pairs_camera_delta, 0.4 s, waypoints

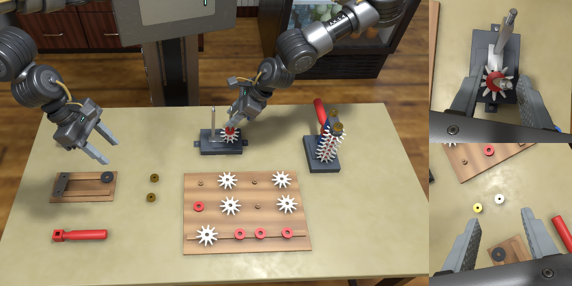R -250 17 827, 47 61 63, -22 78 -59, 47. L 49 -76 1040, -51 48 71, 9 -79 60, 39. Base. Camera 1672, 2 -60 -80

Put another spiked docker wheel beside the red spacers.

R: position x=+0 y=+0 z=+0 | L: position x=+1 y=-20 z=-79 rotation rx=-0.1 ry=-0.5 rz=-0.7 grip=+29 | base forward=+0 left=+0 turn_left=+0.0
